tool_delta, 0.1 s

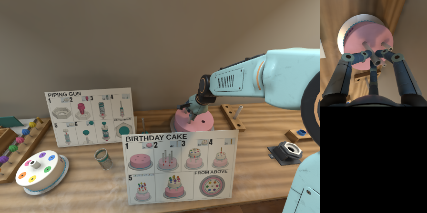R 160 470 469, -7 91 41, 26 -38 89, 13, tips 0 -14 146, 11 7 146, -15 8 146. Base. Head -6 42. Camera 1445, 0 67 74, 100 0 0

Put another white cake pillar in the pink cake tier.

R494487532500500500487t499510495i485495492m517492491
